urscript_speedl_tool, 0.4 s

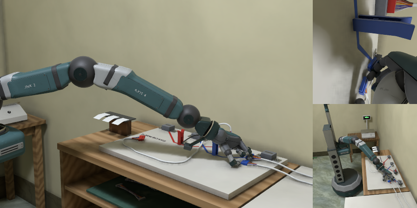R 292 480 1195, 52 64 -56, 74 0 68, 25, tips 17 19 106, 16 75 107, 6 43 74. Base. Camera 505, 0 24 97, 100 -2 0

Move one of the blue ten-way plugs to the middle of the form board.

speedl(in_tool([0.002, -0.007, 0.002, 0.00, 0.00, 0.00]), a=5)
rq_move(194)
set_thumb([-0.001, 0.006, 0.000])
set_index([0.000, -0.006, 0.000])
set_middle([0.000, 0.000, 0.000])
set_base([0.000, 0.000, 0.000])
